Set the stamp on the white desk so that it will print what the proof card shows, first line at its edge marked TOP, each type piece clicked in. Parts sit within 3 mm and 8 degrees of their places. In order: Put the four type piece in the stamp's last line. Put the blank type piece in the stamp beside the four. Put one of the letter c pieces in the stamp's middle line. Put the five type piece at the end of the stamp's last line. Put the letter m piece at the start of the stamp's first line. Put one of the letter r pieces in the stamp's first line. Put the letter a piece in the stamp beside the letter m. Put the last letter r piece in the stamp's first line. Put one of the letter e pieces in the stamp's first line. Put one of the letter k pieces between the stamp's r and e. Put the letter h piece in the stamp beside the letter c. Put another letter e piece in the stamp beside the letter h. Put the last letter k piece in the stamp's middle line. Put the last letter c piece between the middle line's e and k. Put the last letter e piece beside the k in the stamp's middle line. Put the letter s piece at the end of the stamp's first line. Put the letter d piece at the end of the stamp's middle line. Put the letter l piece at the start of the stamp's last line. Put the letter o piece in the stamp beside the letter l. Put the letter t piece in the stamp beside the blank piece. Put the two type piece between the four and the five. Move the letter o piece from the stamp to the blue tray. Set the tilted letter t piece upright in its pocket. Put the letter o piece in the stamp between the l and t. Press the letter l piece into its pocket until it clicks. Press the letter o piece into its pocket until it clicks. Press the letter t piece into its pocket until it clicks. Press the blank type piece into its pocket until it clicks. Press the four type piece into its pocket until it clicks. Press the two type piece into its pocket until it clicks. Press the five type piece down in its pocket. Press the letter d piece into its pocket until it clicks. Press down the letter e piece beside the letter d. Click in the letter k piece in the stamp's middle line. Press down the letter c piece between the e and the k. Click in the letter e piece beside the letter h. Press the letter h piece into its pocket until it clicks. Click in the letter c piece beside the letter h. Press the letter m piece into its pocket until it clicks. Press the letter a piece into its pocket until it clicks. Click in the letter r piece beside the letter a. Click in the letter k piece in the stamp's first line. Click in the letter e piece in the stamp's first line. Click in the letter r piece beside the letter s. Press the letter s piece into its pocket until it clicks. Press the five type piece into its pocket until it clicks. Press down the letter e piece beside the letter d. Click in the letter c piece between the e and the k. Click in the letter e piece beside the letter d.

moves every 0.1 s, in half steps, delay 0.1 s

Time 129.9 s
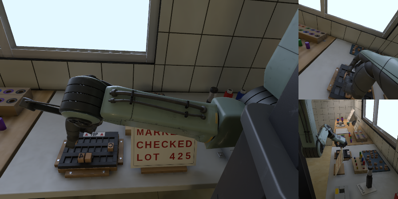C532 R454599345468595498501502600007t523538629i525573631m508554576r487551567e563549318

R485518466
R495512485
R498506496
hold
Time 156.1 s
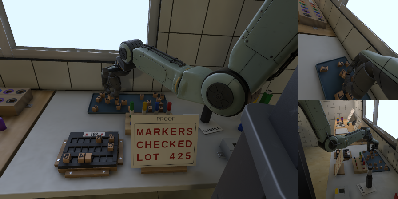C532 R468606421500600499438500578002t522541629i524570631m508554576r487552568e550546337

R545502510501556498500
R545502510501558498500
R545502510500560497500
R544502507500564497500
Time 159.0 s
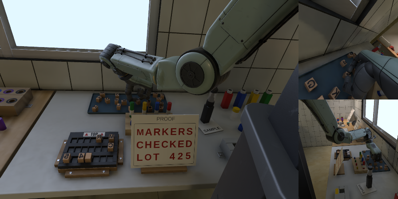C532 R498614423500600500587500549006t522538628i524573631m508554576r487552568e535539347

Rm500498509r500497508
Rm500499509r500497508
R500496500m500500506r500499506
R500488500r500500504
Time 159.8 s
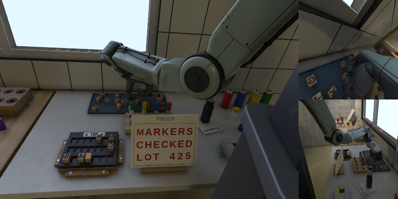C532 R498611424501600500582500557010t522536628i523577631m508552589r487548579e538541345

R502496501495434496500
R502496501495432496500
R502496501498434496500
R499498502501434496500
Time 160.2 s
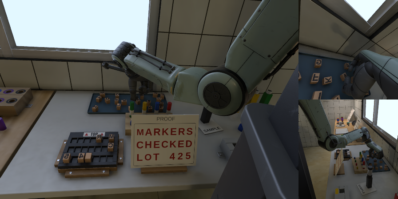C532 R499609424506600497541500591010t522536628i523577631m508552589r487548579e547545337

R500500500501436496500
R500500500498438496500
R500500500498442496500
R502500501501444496500
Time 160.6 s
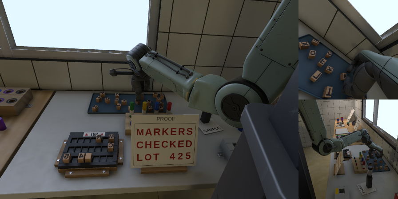C532 R499609424511599500494501600010t522536628i523577631m508552589r487548579e556548331

R502502501503448497500
R500502500501456498500
R501508498501466498500
R503520500501480498500
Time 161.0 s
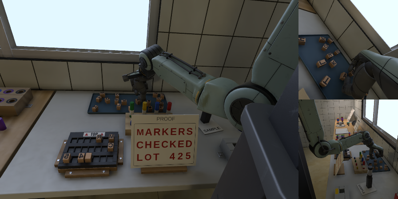C532 R499609425512599506458500591010t522536628i523577631m508552589r487548579e560548327

R500522500500490500500
R500514500
R500506500
hold
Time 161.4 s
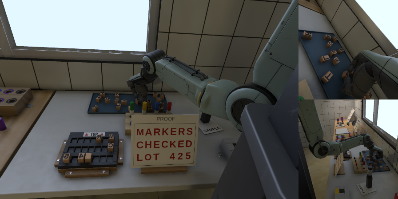C532 R499613425512599507452500588010t522536628i523577631m508552589r487548579e561548327

hold
R500500500
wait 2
R499500502
hold
R499500502
hold
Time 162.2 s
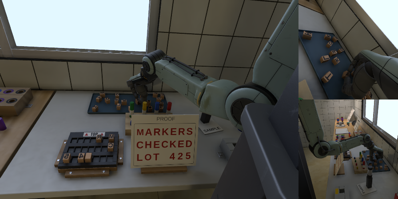C532 R499613425512599507452500588010t522536628i523577631m508552589r487548579e561548327

hold
Rt500501500i500498499
Rt500505500i501494500
hold
Ri500495500
R500502500t500501499i500498498m500500499
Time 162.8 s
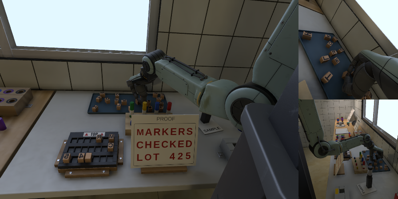C532 R499613425512599507452500588006t522538629i524573632m508552589r487548579e561548327

Rt501504497i501495496m500500497r500500497
Rt501506496i501493495m500500496r500500496
Ri501493497m500500496
R500500500501500498500t501508497i501493497m500500496r500500497
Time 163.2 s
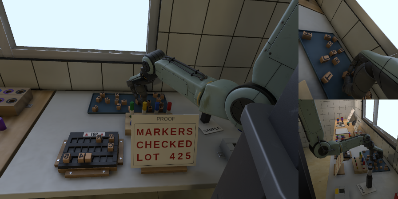C532 R499613425512599507452500588006t522537628i524573630m508552587r487548577e561548327

Rm500500496r500500497
Rm500500496r500500497
Rm500500496r500501497
R502494501
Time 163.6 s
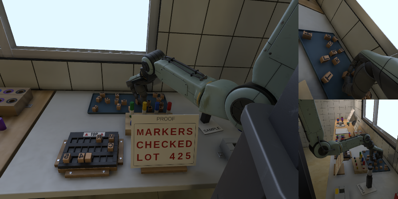C532 R499613425513599507452500588006t522538628i524573631m508552581r487549572e561548327

R498482499m500500497r500501497
R488458492500504500500
R473442482499508502500m500501498r500501497
R444446461497514500500
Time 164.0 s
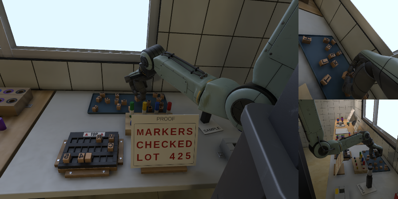C532 R497607424513599507454500589006t522538628i524573631m508552577r487550569e561548327

R418460436497518500500
R412472415497522500500m500501499r500501499
R423482400496522502500
R439488388497522503500
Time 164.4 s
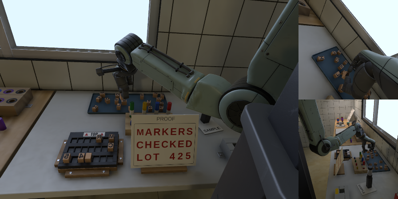C532 R480599408512599504467501594007t522538628i524573631m508554576r487551567e556548327

R457494379496522502500
R477498375496520502500
R492502373496520502500
R507510381496518502500
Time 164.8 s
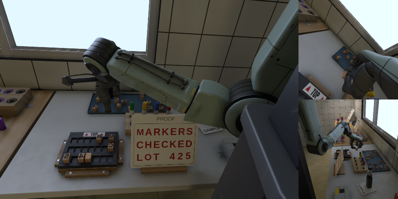C532 R472597381511599501483501599007t522538628i524573631m508554576r487551567e555548323

R513516397496516502500
R516520424494512500500
R514524451494508500500
R507520477
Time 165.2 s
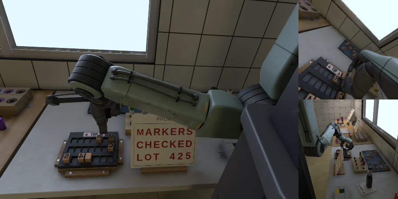C532 R475600361509600498494502600007t522538628i524573631m508554576r487551567e560549319

R501512493
R501506498498500499500
hold
R500500500
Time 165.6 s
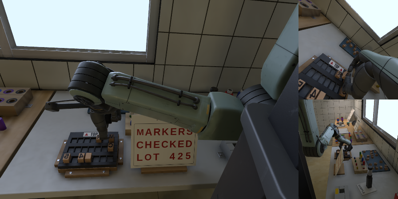C532 R475603359509600497495503600007t522538628i524573631m508554576r487551567e561549319

hold
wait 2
R500504500501498498500
R500510497504498495500
R500516497
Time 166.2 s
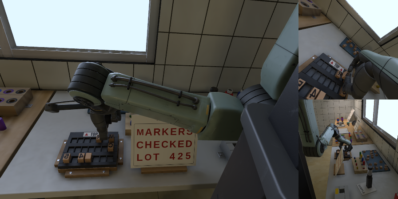C532 R475603359510599498494503600007t522538628i524573631m508554576r487551567e561549319

R500520500501498498500
R500518500
R502514501
R500510500
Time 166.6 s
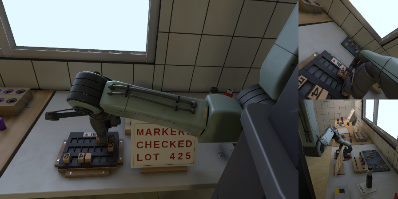C532 R475607359512599499493502600007t522538629i524573631m508554576r487551567e560549319

R500508500
hold
hold
hold
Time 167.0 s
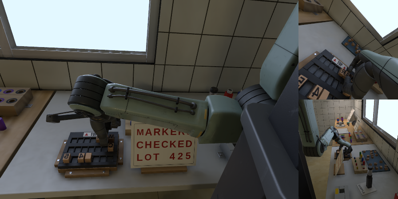C532 R475609359512599499493502600007t522537629i524573631m508554576r487551567e560549319

Rt501506498i501494498
Rt500502499i500498499
Rt500499500i500501500
hold
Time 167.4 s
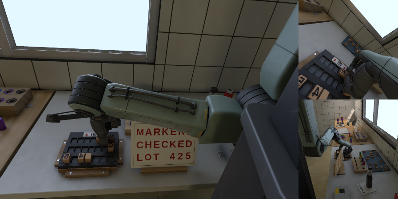C532 R475609359512599499493502600007t522537629i524573631m508554576r487551567e560549319

Rt500499500i500502500
Rt500498500i500503500m500499503r500499503
Rt500499500m500499507r500497507
R500496500m500500507r500498509
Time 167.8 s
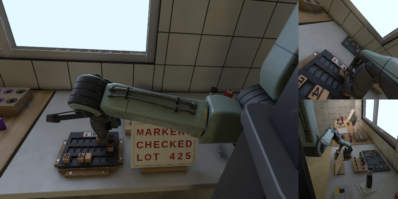C532 R475609359512599499493502600010t522536629i524576631m508553578r487551569e560549319

R500490500m500500507r500499507
R500484500m500500506r500500505
R500482500m500499505r500500503
R500488500m500499503r500500502
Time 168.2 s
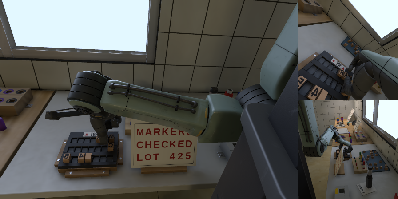C532 R475606359512599499493502600010t522536629i524576631m508553587r487549578e560549319

R500496500
Rm500500501
hold
Rt500502500i500498500
R497494503500502500500t500502499i500498499
R494488510502506501500t501509496i501491496m500500498r500500498
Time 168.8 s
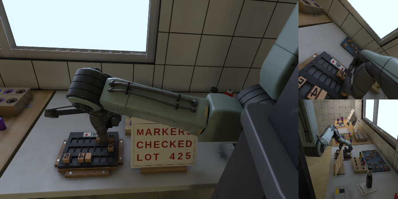C532 R475605359512599499494502600008t522537629i524575631m508552589r487549579e560549319

R482482532502518501500t500502500i500499500m500500501r500500501
R471480557500530503500t501504499i501496499m500500499r500500499
R468484584500542503500t499497502i499503502m500500501r500500501
R473490604502550504500
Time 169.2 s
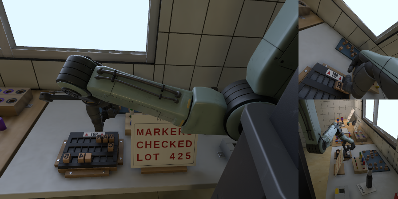C532 R471602366510599498507501600002t523541627i524572629m508552589r487549579e552548321

R490494611502556504500
R511498611503558503500t500499500
R539502604505558504500i500501500
R564506591505556504500
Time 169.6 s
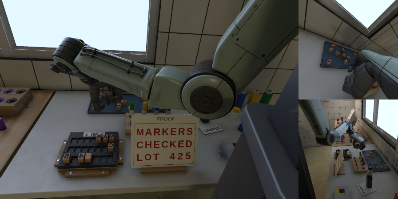C532 R470600393505600495551501586005t522539628i524574631m508552589r487549579e535543331

R585510573506554502500
R600512556506552502500
R610516538506550502500
R613520523506548500500
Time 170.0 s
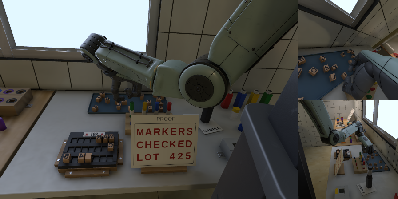C532 R489603408500600497581501558006t522538628i524574631m508552589r487549579e536542339

R604524509504542498500
R589530501504536498500
R555534498503522500500
R525536498501510498500
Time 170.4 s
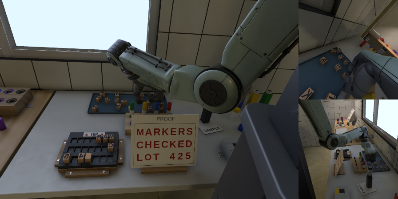C532 R509608410500600500594501533006t522538628i524574631m508552589r487549579e545544338

R508526499
R501512498
R498504499t500500501
hold
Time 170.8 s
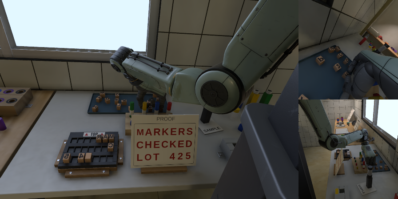C532 R512613410500600500596500529005t522539627i524574631m508552589r487549579e546545338

hold
hold
Rt501499502
Rt501498502
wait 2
R500506500t500502501i500497500
R501508498t500503501i500495500
